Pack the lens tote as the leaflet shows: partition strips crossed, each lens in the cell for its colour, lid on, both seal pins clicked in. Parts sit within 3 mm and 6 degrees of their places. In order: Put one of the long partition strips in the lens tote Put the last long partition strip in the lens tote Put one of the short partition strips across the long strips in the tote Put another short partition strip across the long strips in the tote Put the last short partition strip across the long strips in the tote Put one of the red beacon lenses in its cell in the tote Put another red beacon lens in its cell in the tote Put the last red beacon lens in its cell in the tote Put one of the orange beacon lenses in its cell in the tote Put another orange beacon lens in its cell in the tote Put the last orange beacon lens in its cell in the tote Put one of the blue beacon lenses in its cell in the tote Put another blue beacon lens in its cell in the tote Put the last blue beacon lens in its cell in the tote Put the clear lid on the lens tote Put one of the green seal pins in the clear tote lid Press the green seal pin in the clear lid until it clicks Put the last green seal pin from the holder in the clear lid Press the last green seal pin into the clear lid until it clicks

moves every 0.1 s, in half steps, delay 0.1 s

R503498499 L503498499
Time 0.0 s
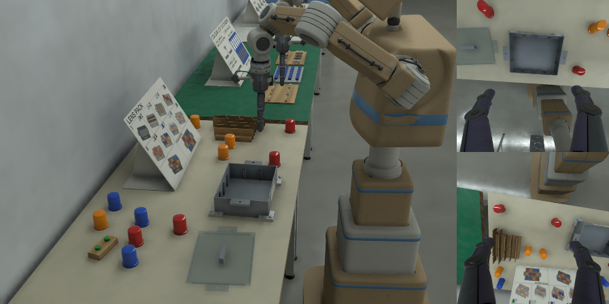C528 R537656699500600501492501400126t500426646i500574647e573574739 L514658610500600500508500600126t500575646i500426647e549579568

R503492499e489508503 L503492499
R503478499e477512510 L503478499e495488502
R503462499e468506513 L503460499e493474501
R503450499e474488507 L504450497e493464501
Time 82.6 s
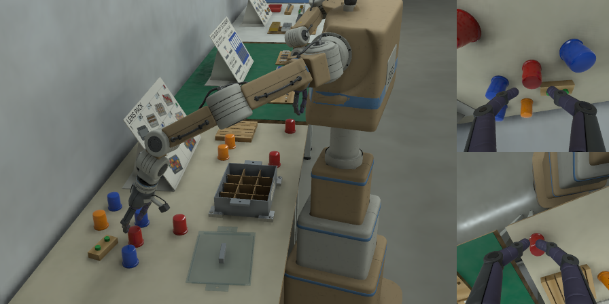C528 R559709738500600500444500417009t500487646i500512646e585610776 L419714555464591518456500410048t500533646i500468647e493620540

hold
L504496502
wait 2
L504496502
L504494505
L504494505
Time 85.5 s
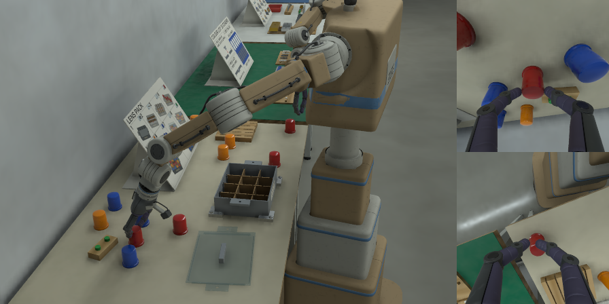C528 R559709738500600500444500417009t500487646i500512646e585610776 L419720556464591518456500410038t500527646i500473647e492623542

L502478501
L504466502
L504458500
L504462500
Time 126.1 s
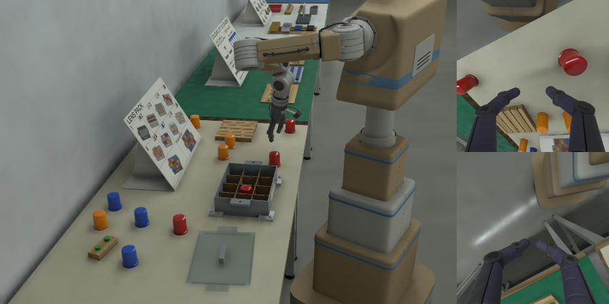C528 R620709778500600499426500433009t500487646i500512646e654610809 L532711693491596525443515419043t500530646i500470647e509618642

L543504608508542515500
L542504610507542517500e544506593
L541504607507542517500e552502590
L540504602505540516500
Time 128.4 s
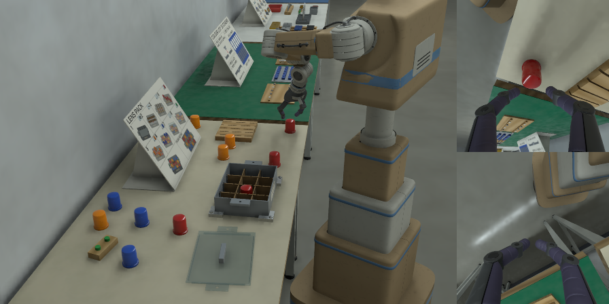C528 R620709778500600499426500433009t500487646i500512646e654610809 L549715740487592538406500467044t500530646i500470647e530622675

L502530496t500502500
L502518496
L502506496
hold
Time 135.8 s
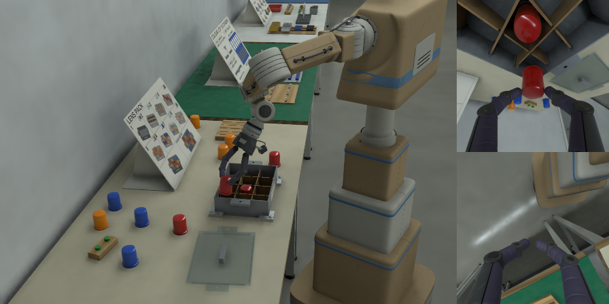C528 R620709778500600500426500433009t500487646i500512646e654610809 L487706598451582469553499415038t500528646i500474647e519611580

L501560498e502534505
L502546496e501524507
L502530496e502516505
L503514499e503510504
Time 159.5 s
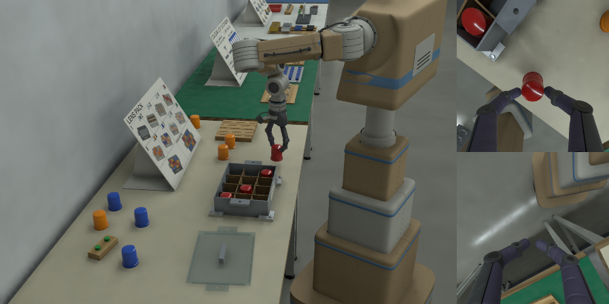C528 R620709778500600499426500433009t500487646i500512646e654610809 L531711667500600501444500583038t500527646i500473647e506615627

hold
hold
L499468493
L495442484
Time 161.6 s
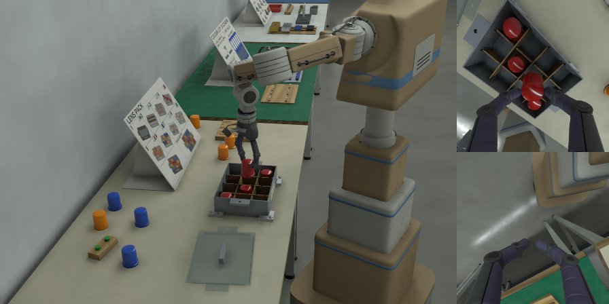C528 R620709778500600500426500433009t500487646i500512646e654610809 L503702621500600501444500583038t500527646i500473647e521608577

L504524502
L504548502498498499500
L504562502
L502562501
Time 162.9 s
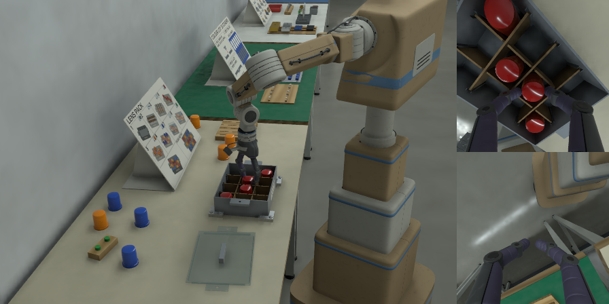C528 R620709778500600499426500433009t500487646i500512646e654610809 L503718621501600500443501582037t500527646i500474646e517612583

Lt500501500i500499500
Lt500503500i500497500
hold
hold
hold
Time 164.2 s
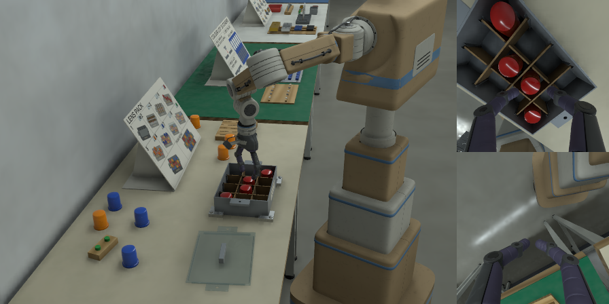C528 R620709777500600500426500433009t500487646i500512646e654610809 L503711625500600502439499580048t500532646i500468647e517610583

L481490610507462499500i500502500
L479498618507460499500
L480502616507460499500
L481502614508460497500e472508593
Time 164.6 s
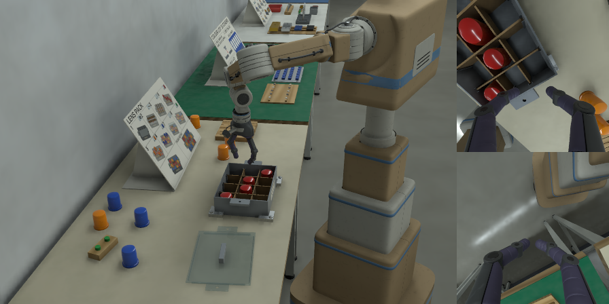C528 R620709778500600499426500433009t500487646i500512646e654610809 L498710649500600506420497560044t500530646i500470647e509611600

L480502616510458498500e478512599
L480502616510460498500e486514592
L481502614510460498500
L481504614508460497500
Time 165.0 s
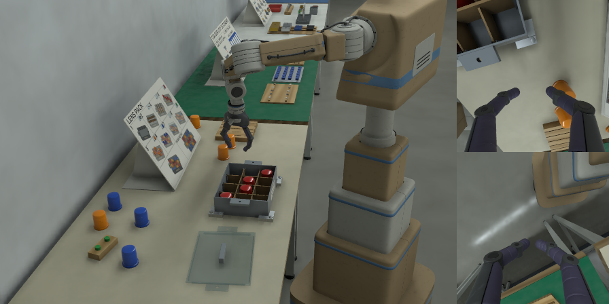C528 R620709778500600499426500433009t500487646i500512646e654611809 L494712673500599512406496534044t500530646i500470647e505614619

L479502613509460496500
L481504610509462496500
L482502599508466497500
L486502587508470497500
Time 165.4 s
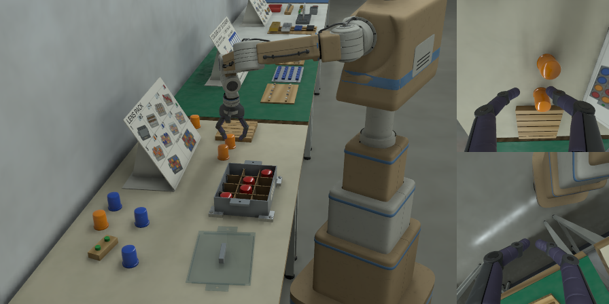C528 R620709778500600500426500433009t500487646i500512646e654611809 L489713696500598517400499508044t500530646i500470647e508618639

L487500568506476497500
L492500550505480498500
L493500530504488500500
L497498514502494501500
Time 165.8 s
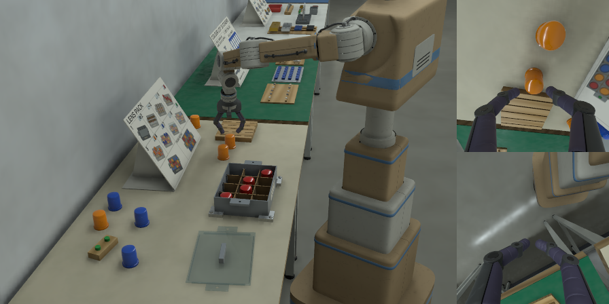C528 R620709778500600499426500433009t500487646i500512646e654611809 L487713708500598521400501494044t500530646i500470647e512621650

hold
hold
L502498496
hold
L502500496t500502500i500498500
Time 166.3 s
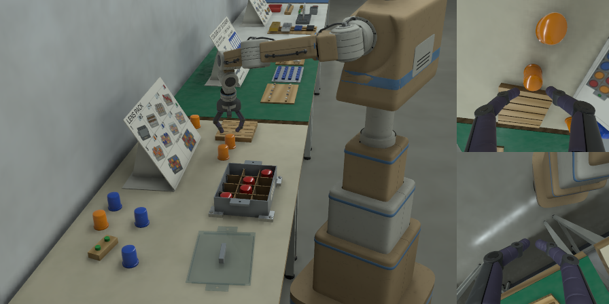C528 R620709778500600499426500433009t500487646i500512646e654611809 L487714708499598521400501493044t500530646i500470647e512621651

L502516496
L502530496501500503500
L502530496
L502518496
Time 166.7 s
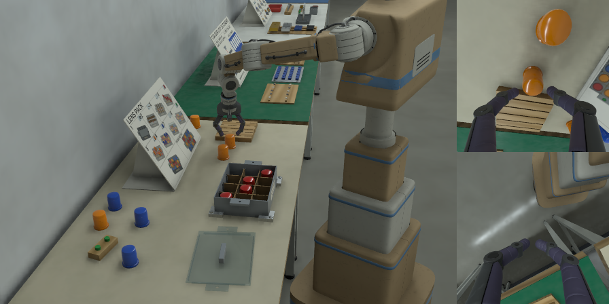C528 R620709778500600499426500433009t500487646i500512646e654611809 L487718708498598521400500493047t500532646i500468647e513624652

L502506496
hold
hold
hold
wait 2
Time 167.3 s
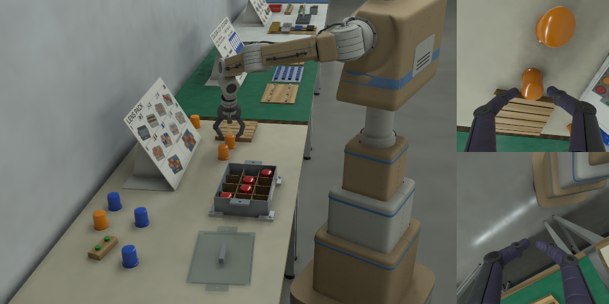C528 R620709778500600499426500433009t500487646i500512646e654611809 L487720708498598521400499493048t500532646i500468647e514625652

hold
L503496495
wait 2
L504498497
hold
Lt500495500i500505500
hold
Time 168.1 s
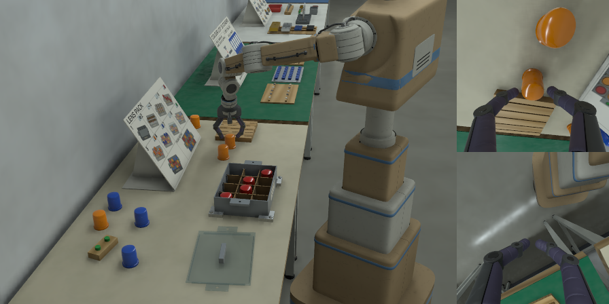C528 R620709778500600499426500433009t500487646i500512646e654611809 L487720708498598521400499493048t500532646i500468647e514625652

Lt500495500i500505500
Lt500494500i500505500
Lt500499500i500502500
Lt500498499i500503499
hold
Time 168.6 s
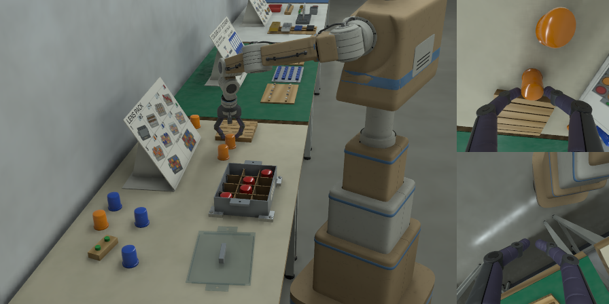C528 R620709778500600499426500433009t500487646i500512646e654611809 L487720708498598521400499493038t500527646i500473646e514625652

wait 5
L502490496
L502478496
L502466496
L502458496
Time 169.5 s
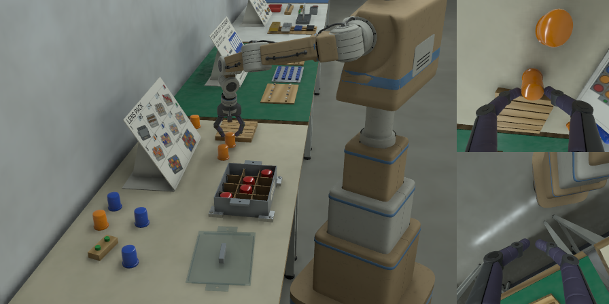C528 R620709778500600499426500433009t500487646i500512646e654611809 L487716708498598521400499493038t500527646i500473646e513623650

L502462496
L502476496
L502486496
hold
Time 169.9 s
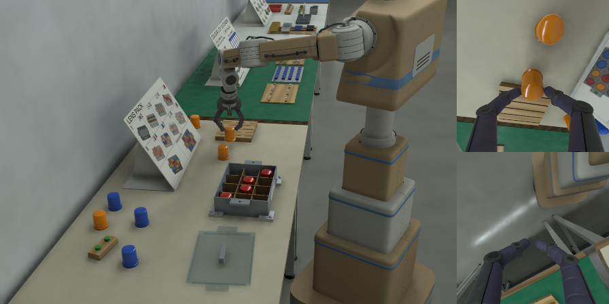C528 R620709778500600499426500433009t500487646i500512646e654611809 L487711708498598521400499493038t500527646i500473646e511620649

hold
hold
L508484475500508500500
L515470449500518500500
L520466418500530500500
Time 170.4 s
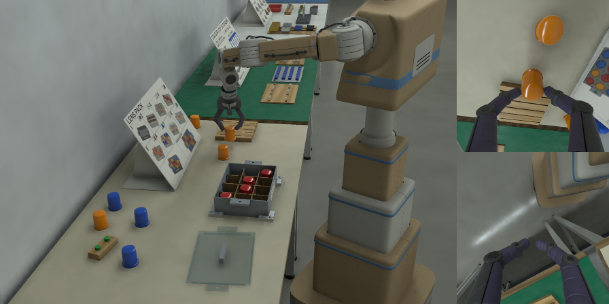C528 R620709778500600499426499433009t500487646i500512646e654611809 L488709705498598521400499496038t500527646i500473646e509618643

L525474396500538500500e477472398
L530480382501542498500e484472388
L531480379501544498500
L532482382501546498500
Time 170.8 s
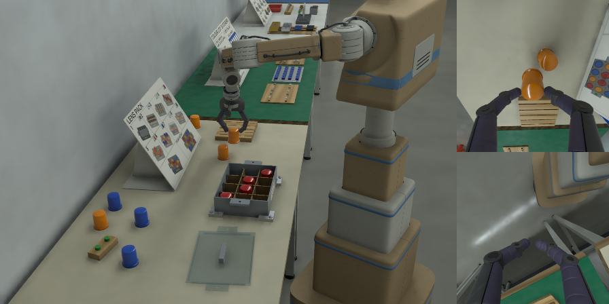C528 R620709778500600499426500433009t500487646i500512646e654611809 L493705685503598521402498522038t500527646i500473646e505612620

L532482382501546498500
L530484385501544498500
L530484381501544498500
L529484387504542497500
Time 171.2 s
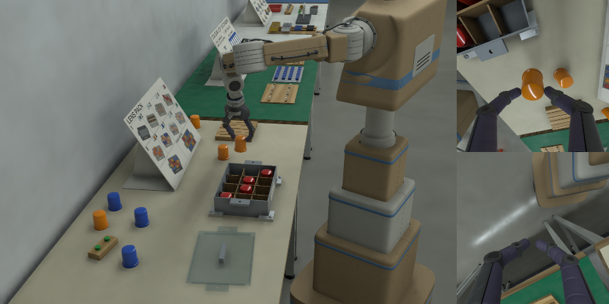C528 R620709778500600499426500433009t500487646i500512646e654611809 L499701661509598520414498551038t500527646i500473646e509609598

L529486393504540497500
L527490406503536499500
L523496422503530499500
L516504447503520499500
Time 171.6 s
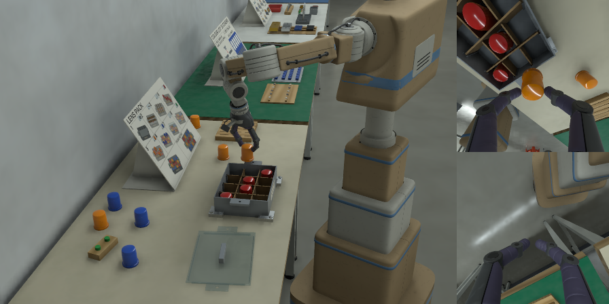C528 R620709777500600499426500433009t500487646i500512646e654611809 L504699641515597520431496572038t500527646i500473646e517608582

L510510464501512498500
L507508483
L503504495500502500500
hold
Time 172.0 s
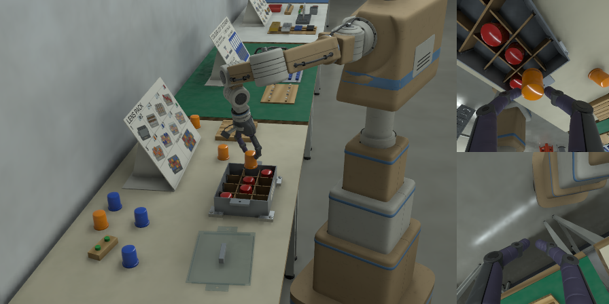C528 R620709777500600499426500433009t500487646i500512646e654611809 L506701634517597519436496577038t500527646i500473646e519609580

hold
hold
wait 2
L503496504
hold
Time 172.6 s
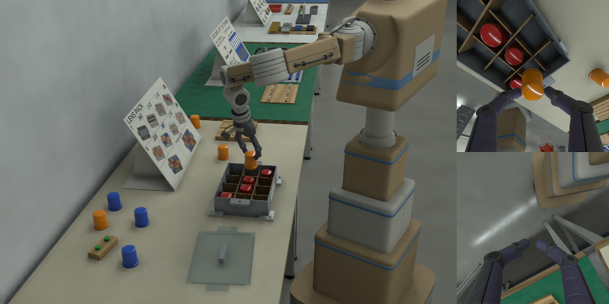C528 R620709777500600500426500433009t500487646i500512646e654611809 L505701635517597519437496577038t500527646i500473646e519609580

hold
hold
L500514496504500497500
L499532493508500493500
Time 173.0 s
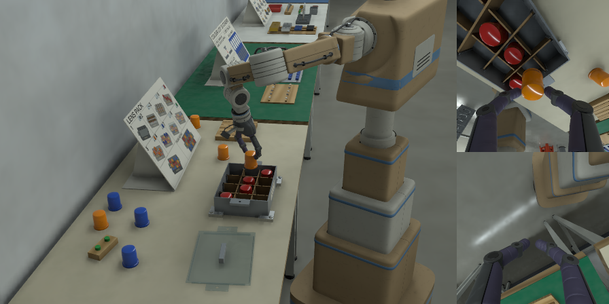C528 R620709778500600500426500433009t500487646i500512646e654611809 L505702635518596520437496577038t500527646i500473646e519609580

L499552493507500495500e490510515
L502562496e486518522
L504558502e484520526
L504544505
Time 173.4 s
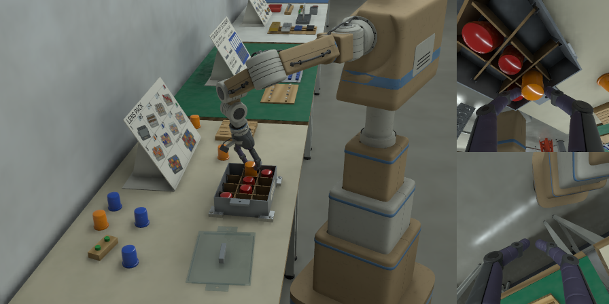C528 R620709777500600500426500433009t500487646i500512646e654610809 L505715634521595523437495577038t500527646i500473646e516613584

L503524504
L502510501
hold
hold
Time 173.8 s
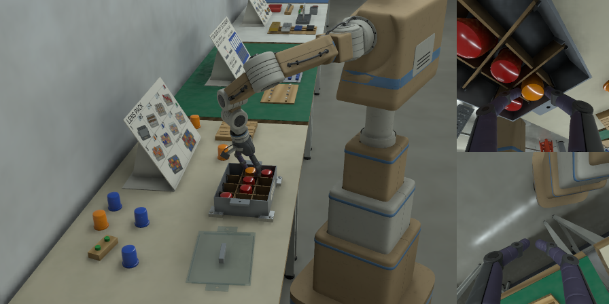C528 R620709778500600500426500433009t500487646i500512646e654610809 L505718635520595523437495577037t500527646i500473646e516614585

hold
Lt500499500i500501500
Lt500501500i500501500
Lt500502500i500498500
Lt500503500i500497500
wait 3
Lt500504501i500496501
L502484501
L500456504500498500500t500505501i500495501
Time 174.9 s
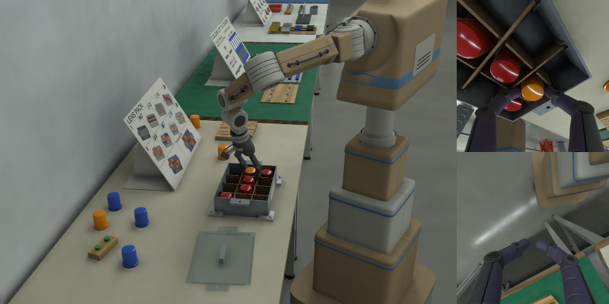C528 R620709778500600499426500433009t500487646i500512646e654610809 L505718635520595523437495577039t500528645i500473646e516614585

L488448528497488501500i500498500
L470462566496474500500i500501500
L460482594491464500500
L453496608491460500500t500499500i500501500
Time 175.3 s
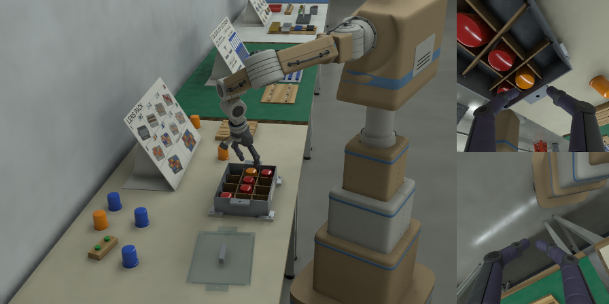C528 R620709777500600500426500433009t500487646i500512646e654610809 L501710643517596523428496569046t500532646i500469646e512612591

L453504608493460501500
L451508607493458501500
L454506602492458503500
L456506597494460503500
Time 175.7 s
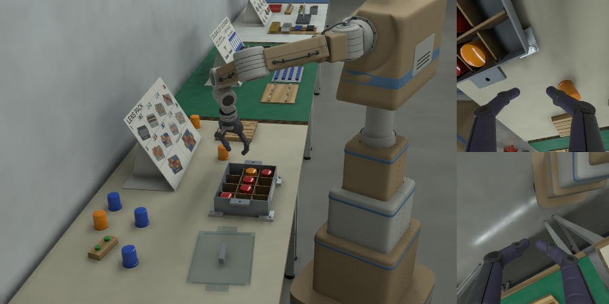C528 R620709778500600500426500433009t500487646i500512646e654610809 L490712665512597522411501546044t500531646i500470646e506616612

L462504586495466504500
L469504568498472504500
L478502552499480502500
L485500533499486502500
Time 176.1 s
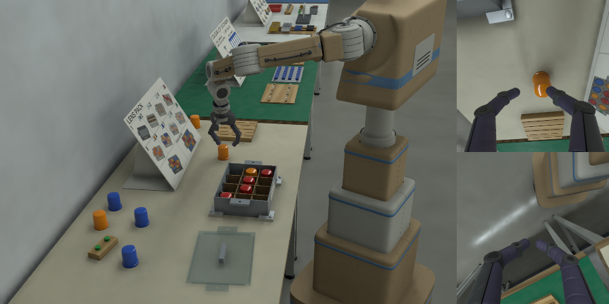C528 R620709778500600499426500433009t500487646i500512646e654610809 L483713682506598520403501524044t500531646i500470646e506619629

L492498516499492502500
L497498505
L500498500
hold
